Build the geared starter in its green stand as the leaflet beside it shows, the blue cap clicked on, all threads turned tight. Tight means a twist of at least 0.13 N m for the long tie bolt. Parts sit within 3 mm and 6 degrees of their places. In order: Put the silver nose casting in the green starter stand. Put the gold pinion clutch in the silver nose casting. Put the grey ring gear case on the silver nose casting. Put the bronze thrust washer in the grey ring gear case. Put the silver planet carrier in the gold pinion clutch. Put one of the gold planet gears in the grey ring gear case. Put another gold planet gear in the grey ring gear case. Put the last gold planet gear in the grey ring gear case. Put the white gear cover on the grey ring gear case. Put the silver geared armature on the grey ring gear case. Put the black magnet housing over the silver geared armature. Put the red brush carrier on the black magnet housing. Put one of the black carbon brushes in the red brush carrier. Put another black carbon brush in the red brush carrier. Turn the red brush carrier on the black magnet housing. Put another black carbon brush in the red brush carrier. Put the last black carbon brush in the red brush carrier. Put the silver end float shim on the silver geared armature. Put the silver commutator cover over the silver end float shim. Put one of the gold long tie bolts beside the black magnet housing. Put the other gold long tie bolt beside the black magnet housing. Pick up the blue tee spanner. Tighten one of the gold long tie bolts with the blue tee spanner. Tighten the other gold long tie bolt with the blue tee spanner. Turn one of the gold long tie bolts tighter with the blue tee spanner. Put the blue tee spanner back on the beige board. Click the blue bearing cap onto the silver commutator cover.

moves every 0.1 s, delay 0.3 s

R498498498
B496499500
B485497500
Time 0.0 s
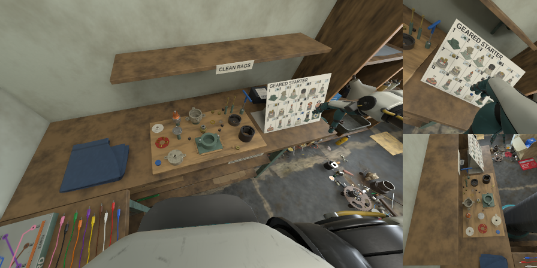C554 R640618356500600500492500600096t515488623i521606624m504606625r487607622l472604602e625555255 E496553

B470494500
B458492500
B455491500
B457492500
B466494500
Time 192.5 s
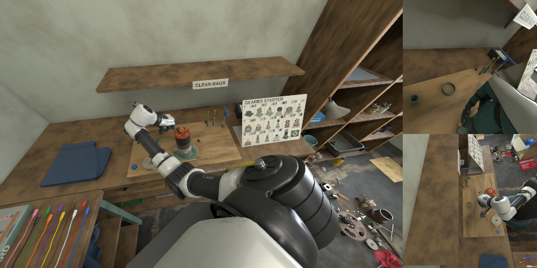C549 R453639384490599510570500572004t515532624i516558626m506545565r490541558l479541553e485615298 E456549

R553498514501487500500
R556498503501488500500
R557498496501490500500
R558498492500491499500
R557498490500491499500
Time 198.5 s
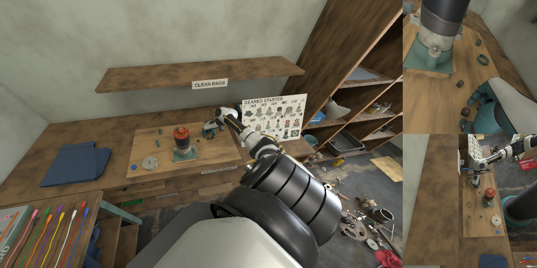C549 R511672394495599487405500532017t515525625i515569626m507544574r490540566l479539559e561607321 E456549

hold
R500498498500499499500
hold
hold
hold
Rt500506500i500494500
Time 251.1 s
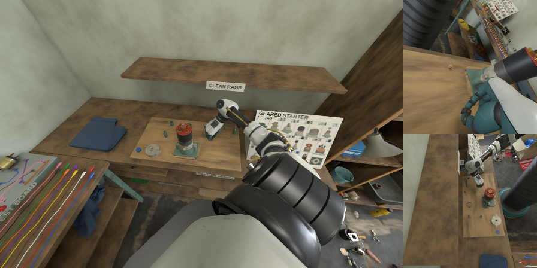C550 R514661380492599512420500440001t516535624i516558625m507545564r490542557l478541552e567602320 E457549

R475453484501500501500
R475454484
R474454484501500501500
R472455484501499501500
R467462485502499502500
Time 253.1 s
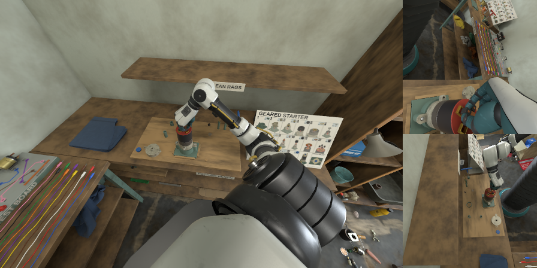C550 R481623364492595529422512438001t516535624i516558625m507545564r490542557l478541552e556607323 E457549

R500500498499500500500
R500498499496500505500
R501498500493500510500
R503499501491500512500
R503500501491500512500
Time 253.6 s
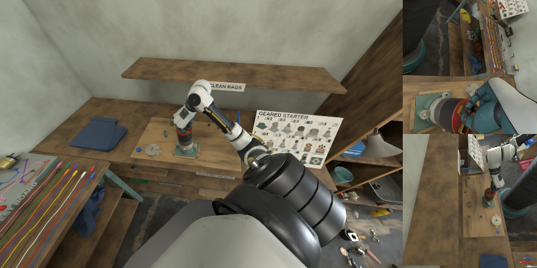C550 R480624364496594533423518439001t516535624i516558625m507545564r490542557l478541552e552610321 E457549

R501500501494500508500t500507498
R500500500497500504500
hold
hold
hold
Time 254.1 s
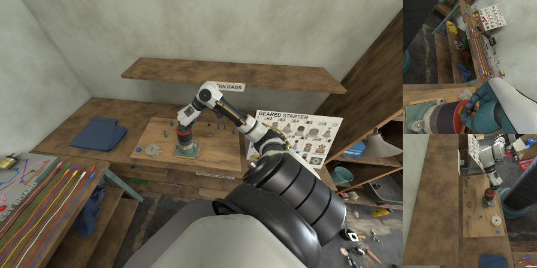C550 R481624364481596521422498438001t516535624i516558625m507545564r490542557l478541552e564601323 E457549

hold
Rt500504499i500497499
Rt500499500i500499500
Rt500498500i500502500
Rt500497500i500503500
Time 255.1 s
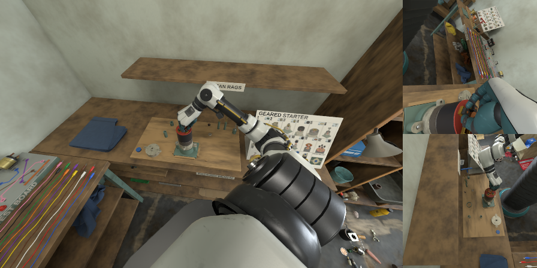C550 R481625364480596520422497438006t515532624i516562625m507545565r490542557l478541552e565600323 E457549

R499480499m499500503r500500502l500500503
R499483499m499500502r500500502l501500502
Rm500500502r500500502l501500502
Rm500500502r500500502
Rm500500502r500500502l500500501
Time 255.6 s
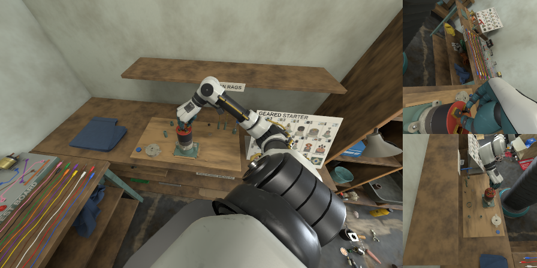C550 R481618364480596520422497438007t515531624i515563625m506543570r490541562l478540557e565598325 E457549

R499498499m500500502l500499501
R499497500500503500500t500496500i500503500m500501502r500499501
R498490506501516500500r500499501
R498484514502530499500i500503500
R499481519502538499500r500500501
R500484522502540500500
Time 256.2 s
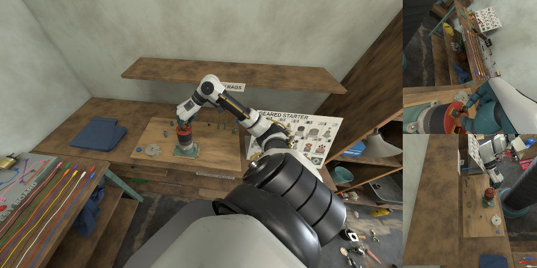C550 R481617365481596521420497440009t515529624i515564625m506543573r490541565l478539559e566597326 E457549

R503490526502540500500
R506496530502540500500
R512505536502540499500
R517513540502538499500
R522521541502534498500
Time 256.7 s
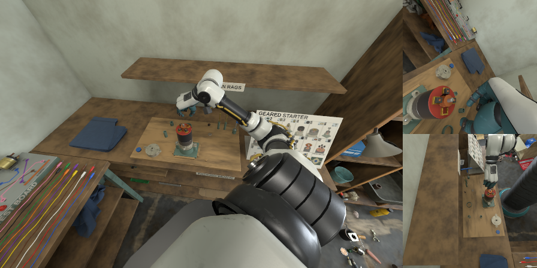C550 R482610377499595530400498502012t515527624i515566625m506543574r490540566l478539559e567597325 E457549

R526526540501529498500
R527530539501525498500
R528532539501523499500
R527533538501522499500
R527532538501521498500
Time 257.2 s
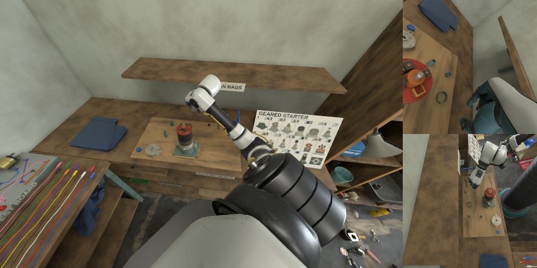C550 R495620399519595526420499560012t515527624i515566625m506543574r490540566l478539559e553611320 E457549

R526532536501520498500
R525533534501519498500
R520535526501515499500
R512535516501510499500
R506534507
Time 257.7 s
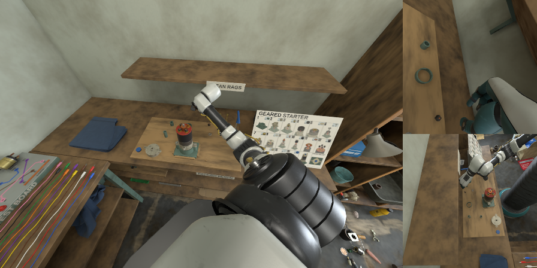C550 R507635416528594519444500583012t515527624i515566625m506543574r490540566l478539559e546612321 E457549

R502531502
R501530499
R500529498
R500529498
R500527499
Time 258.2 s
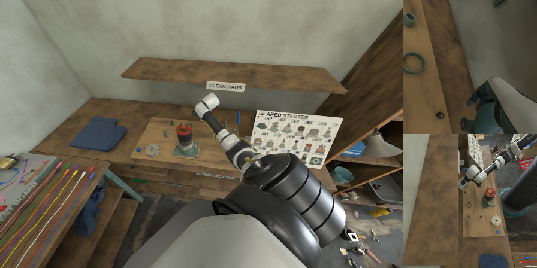C550 R512652423531594516455499589012t515527624i515566625m506543574r490540566l478539559e539614320 E457549

R500517499
hold
hold
hold
hold
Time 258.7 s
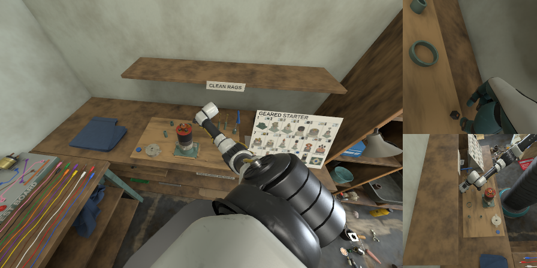C550 R512665423531594516455499589012t515527624i515566625m506543574r490540566l478539559e535616318 E457549

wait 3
R502507496500503500500
R504515495499505500500
R503518495
R501513498
R500507498
hold
hold
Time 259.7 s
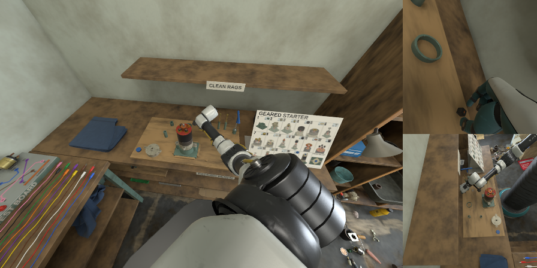C550 R513671421531594514459500591012t515527624i515566625m506543574r490540566l478539559e533617317 E457549

R500491498
R500483499
R500478499
R500480499
R500487499
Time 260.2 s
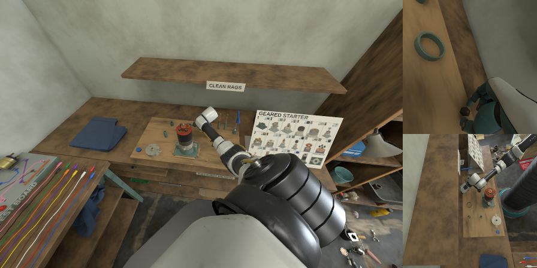C550 R513671421531594514459500591012t515527624i515566625m506543574r490540566l478539559e533617317 E457549

hold
hold
R498498498
R497498497
hold
hold
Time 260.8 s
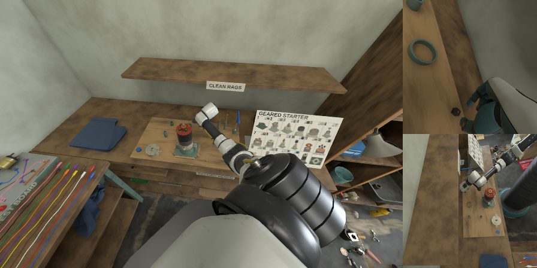C550 R513665421531594514459500591012t515527624i515566625m506543574r490540566l478539559e536617318 E457549

hold
R501507499
R502516500
R502518500
R501512500501499500500
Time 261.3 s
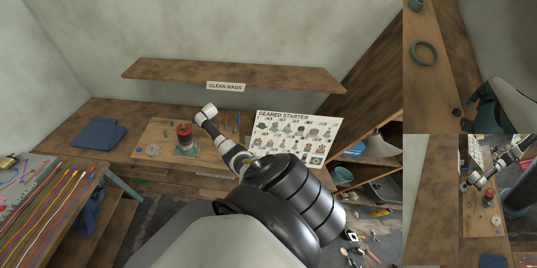C550 R512665421531594514459500591012t515527624i515566625m506543574r490540566l478539559e535617317 E457549

R500506499
hold
hold
hold
R500491498
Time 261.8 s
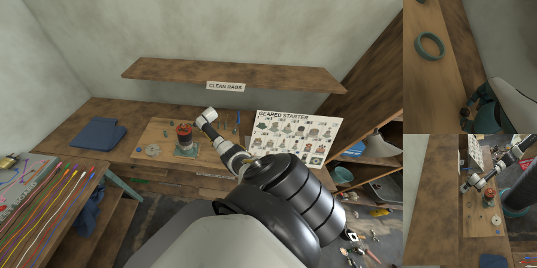C550 R513673421531594515458500591012t515527624i515566625m506543574r490540566l478539559e533617317 E457549

R500483498
R500478499
R500480499
R500487499
R500494498
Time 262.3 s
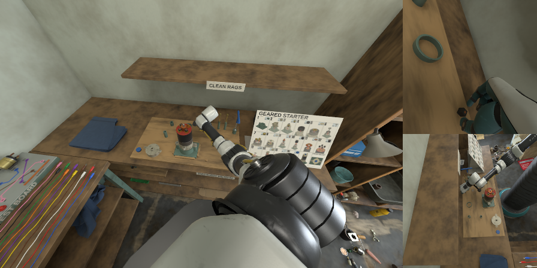C550 R513669421531594515458500591012t515527624i515566625m506543574r490540566l478539559e534617317 E457549

hold
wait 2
R499498498500501500500
R497498497
hold
hold
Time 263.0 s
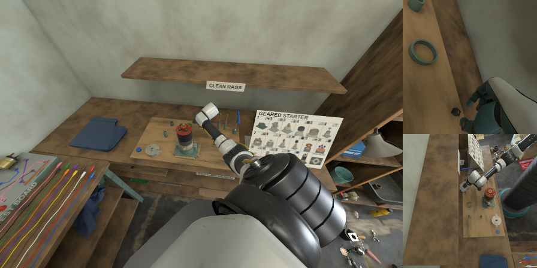C550 R513665421531594515458500591012t515527624i515566625m506543574r490540566l478539559e536617317 E457549

hold
R502507500
R503516500
R502519500
R500513499
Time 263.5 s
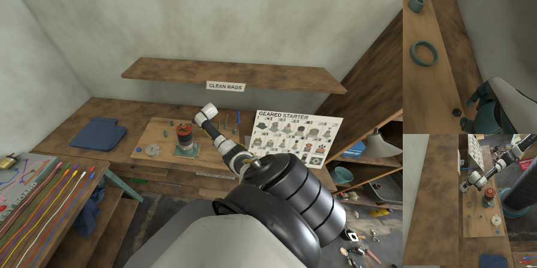C550 R512666421531594514459500591012t515527624i515566625m506543574r490540566l478539559e535617317 E457549

R500506499
hold
hold
hold
Rt500504500i500495500
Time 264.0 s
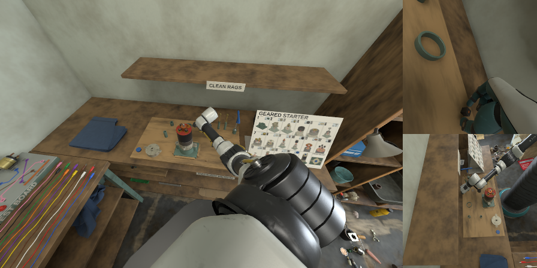C550 R513673421531594514459500591012t515527624i515566625m506543574r490540566l478539559e533617317 E457549

hold
Rt500504500i500495500
Rt500503500i500495500
Rt500503500i501495500
Rt500503500i501494500
Rt500504500i501494500
Rt500502499i500496498
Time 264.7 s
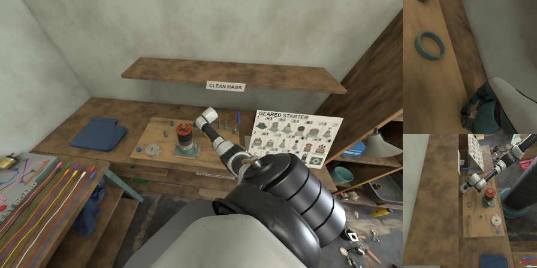C550 R513673421531594514459500591005t515532624i515560626m506543574r490540566l478539559e533617317 E457549

Rt501506498i501493497m500500497r500500497l501501498
Rt501507498
R499491498t501509498i501493498m500500497r500500497l501500497
R498478496500499500500t501508498m500500497r500500497l500500498
R497464492i501492498m500500497l500500498
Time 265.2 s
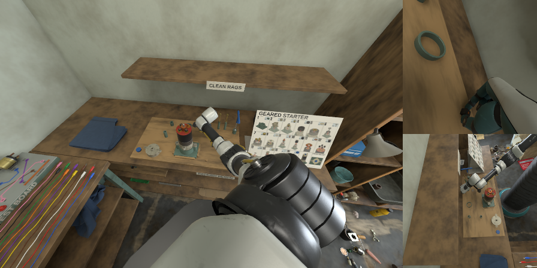C550 R513673421531594514459500591002t515533624i516556625m506544573r490540565l478539559e533617317 E457549

R496455488500498501500m500500497r500500497l500500498
R495451484499497501500
R494448482499496502500m500500497r500501497l501501498
R492447479499495502500
R490448478499495501500
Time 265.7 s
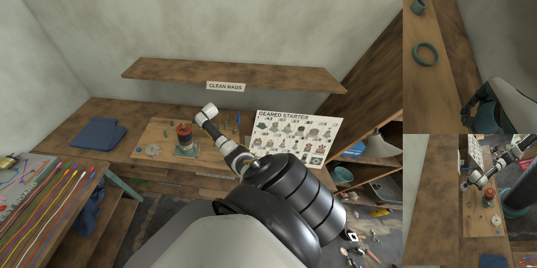C550 R512659418530594515457499590001t515534624i516557626m507544568r490540560l479540555e541617316 E457549

R487452475498496501500m500501499r500501499l500501499
R484454472498496502500
R480460467498495502500
R476466464499495502500
R472474460499495502500
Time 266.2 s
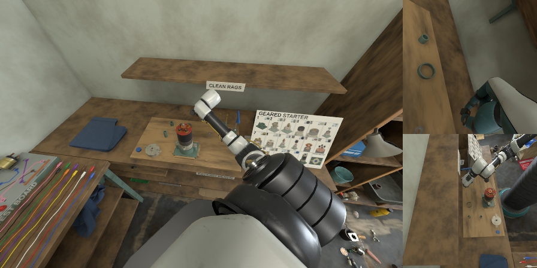C550 R507635408527595516450500587002t515534624i516556626m507544565r490542558l479541553e549614317 E457549

R469479458498495501500
R468484457498495501500
R467488458498496501500
R471496462499496501500
R477506470499497501500
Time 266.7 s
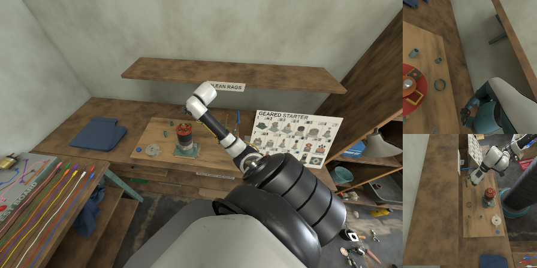C550 R496622391523596516443499582002t515534624i516556626m507545565r490542558l479542552e544618315 E457549

R486511480499498501500
R493506490
R498501497
hold
hold
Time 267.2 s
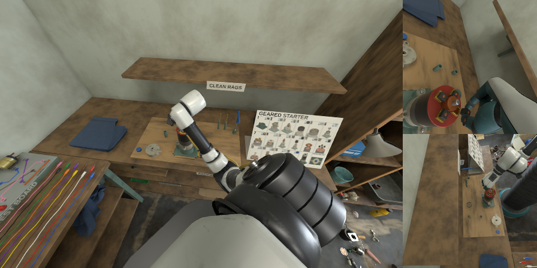C550 R484622375520597516439500579002t515534624i516556626m507545565r490542558l479542552e526627303 E457549

hold
hold
hold
R499498499
hold
R499499499
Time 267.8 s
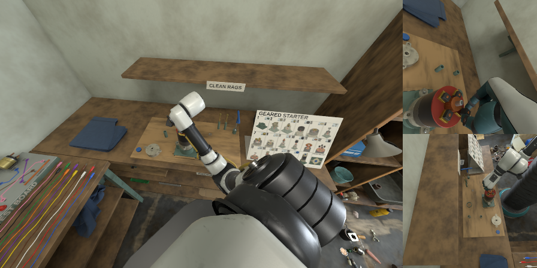C550 R483622374520597516438500579002t515534624i516556626m507545565r490542558l479542552e525627302 E457549

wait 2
R495498498497502495500
R491499498493503491500
R490499498490502490500
R494500500490501492500
R498501500494501495500
R500502500
R500501499
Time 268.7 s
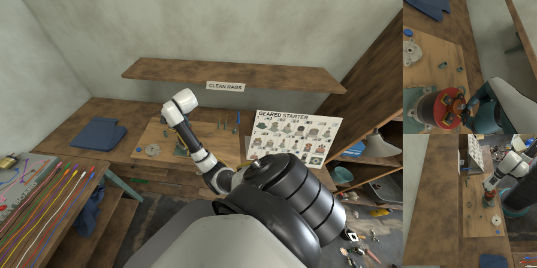C550 R481623374530595505441514580002t515534624i516557626m507545565r490542558l479542552e513624305 E457549

R499500499501500501500
R499499498505500504500
R500499497510500507500
R502499496513499509500
R502499495512499509500
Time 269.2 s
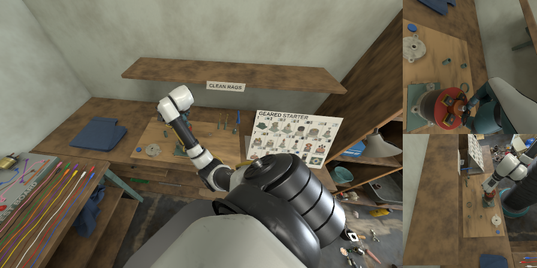C550 R480624374533594502442518580002t515534624i516556626m507545565r490542558l479542552e512624305 E457549

R502499496508500506500
hold
hold
R499499499
hold
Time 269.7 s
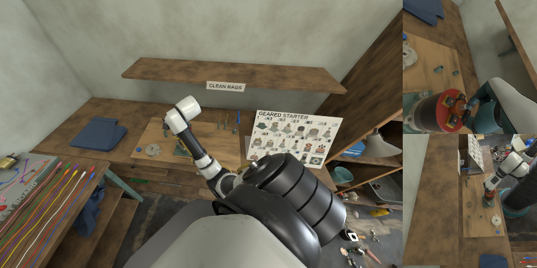C550 R481624374520596519441497581002t515534624i516556626m507545565r490542558l479542552e520629297 E457549

hold
Rt501503499i501496498
Rt499500500i500499500
Rt500498500i500502500
Rt500496500i499504500
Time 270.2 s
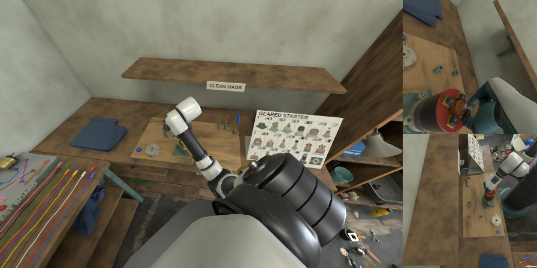C550 R481624373520596519441496581002t515534624i516556626m507545565r490542558l479542552e521629297 E457549

Rt500496500i499504500
Ri499506500m500500501r500500501l500500501
Rt500501500m500499505r500500502l500499502
Ri500502499m500500504r500497504l501497503
R499494499m500501504r500497504l501498503
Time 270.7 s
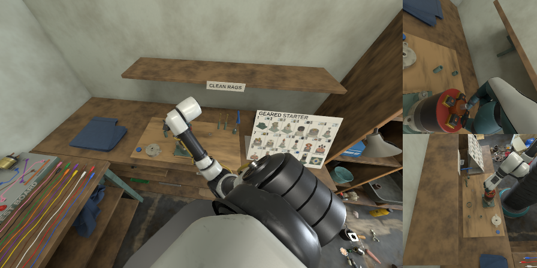C550 R481624373520596519441496581008t515530624i515560626m507545565r490542558l479542552e521629297 E457549

R499488499m500500502r500498503l500499502
R499482499m499500502r500500502l500500502
R500480498m499500502r500500502
R500483498m500500502l500500502
Ri500499500m500500502r500501501l500500502
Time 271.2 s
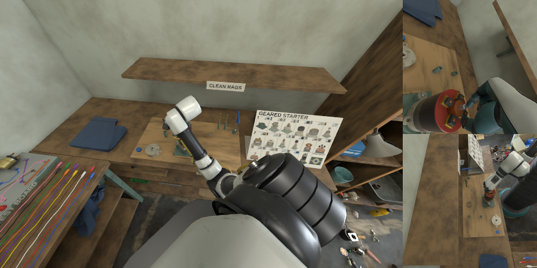C550 R481622374520596519441496581009t515531624i515563625m507545570r491539562l479539556e520628298 E457549

R499497499r500501501
Rm500499501l500500501
Rm500499501r499501501
Rt500493500i499507500
Rt500492500i499508500r500500501
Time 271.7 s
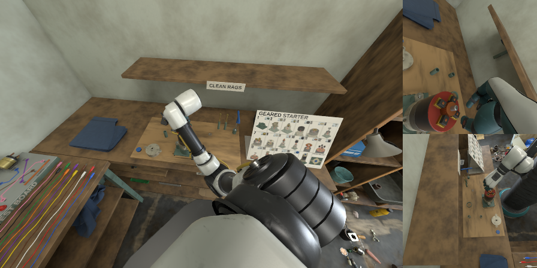C550 R481617373520596519441496581008t515531624i515563625m506544573r491540565l479539559e518627301 E457549

hold
Ri500503500
R500499499499500502500
R502504500493499508500
R504509501486498515500
R505512500484498516500
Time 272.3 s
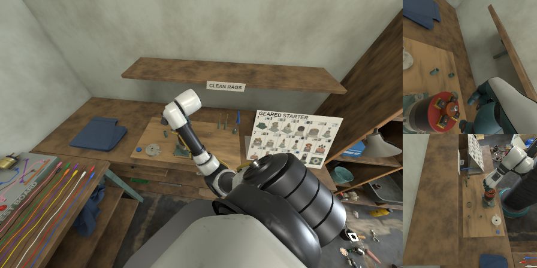C550 R481617373520596519441496581019t514523624i515570625m506543574r490540566l478539559e518627301 E457549

R504512498489499511500
R501511497495500505500
R498510497
R497507498
R498504499
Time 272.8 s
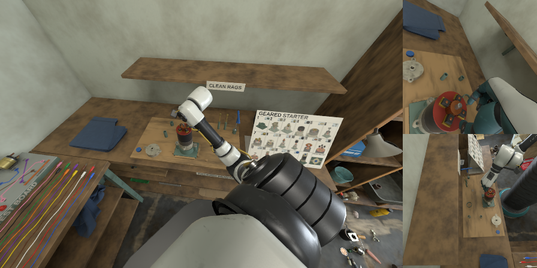C550 R481623373501600501440500580019t515523624i515571625m506543574r490540566l478539559e542622309 E457549

hold
hold
hold
Rt501505500i500496500
R499498499
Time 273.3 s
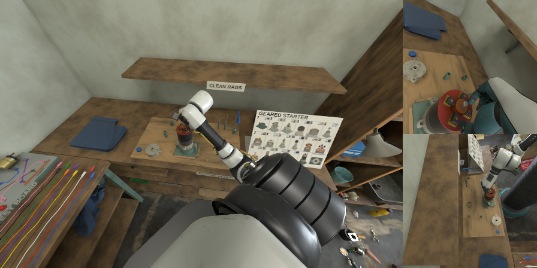C550 R481626373501600500440500580019t514523624i515571625m506543574r490540566l478539559e543623308 E457549

Rt500505500i500496500
Rt500504500i500496500
Rt500504500i500496500
Rt500500499i500499500
Rt500503499i500496499m500500499r500500498l501500499
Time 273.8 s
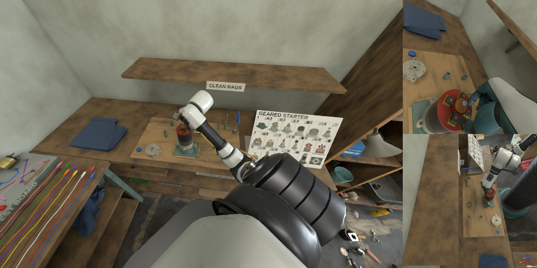C550 R481626373501600500440500580013t515527624i515567625m506543574r490540566l478539559e543623308 E457549

Rt500501500i500499500m500500501r499500500l501500500
Rt500503500i500496499m500500499r500500498l500500499
Rm500500497r500501498l500501498
Rr500500497l500500498
Rt500502500m500500497r500500497l500500498
Rm500500498r500501498l500500498
